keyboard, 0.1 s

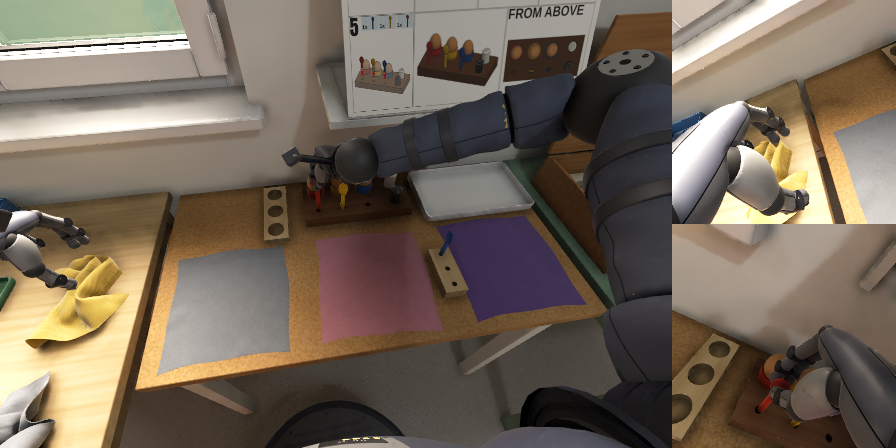R -44 477 492, -27 96 11, -12 -15 98, 2, tips 15 37 124, 24 54 125, 6 54 125, -11 42 56, -22 42 51. L -411 397 238, 16 98 6, 34 0 -94, 65, tips 15 -7 124, 24 -87 125, 6 -87 125, -10 -40 66, -21 -39 59. Base. Head -10 52. Camera 610, 0 79 62, 100 0 0

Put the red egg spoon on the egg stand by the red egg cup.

R> f2 w1 x2
